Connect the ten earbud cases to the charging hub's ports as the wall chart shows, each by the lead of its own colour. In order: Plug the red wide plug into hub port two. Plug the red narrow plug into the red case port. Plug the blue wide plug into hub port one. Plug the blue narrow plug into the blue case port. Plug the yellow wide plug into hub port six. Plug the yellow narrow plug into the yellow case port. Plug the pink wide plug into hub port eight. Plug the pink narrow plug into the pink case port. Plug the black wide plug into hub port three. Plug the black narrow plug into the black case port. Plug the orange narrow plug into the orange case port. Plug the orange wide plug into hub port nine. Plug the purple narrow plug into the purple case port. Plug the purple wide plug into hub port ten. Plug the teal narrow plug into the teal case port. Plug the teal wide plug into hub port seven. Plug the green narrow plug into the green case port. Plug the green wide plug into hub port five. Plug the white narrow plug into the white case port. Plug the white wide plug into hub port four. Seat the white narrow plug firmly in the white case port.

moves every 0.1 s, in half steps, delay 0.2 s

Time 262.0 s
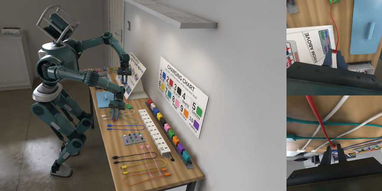C529 R463727560488570429599500484019e429646552 L473702653500600500400500504016e433627714

R500500504499500498500
R500500504
hold
hold
R500500500500500500481
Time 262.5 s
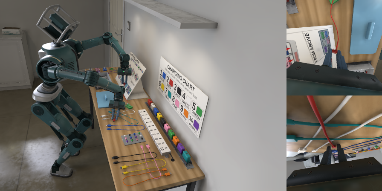C529 R463727561489569429599499484019e429646552 L473702653500600500400500504016e433627714

hold
hold
hold
hold
hold
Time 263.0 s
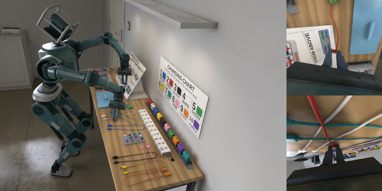C529 R463727561489569429599499484011e429646552 L473702653500600500400500504016e433627714

R500470500
R501434497503500501500
R499400491511500498500
R497384483519500496500 L500494500
R496378477527502496500 L506468503
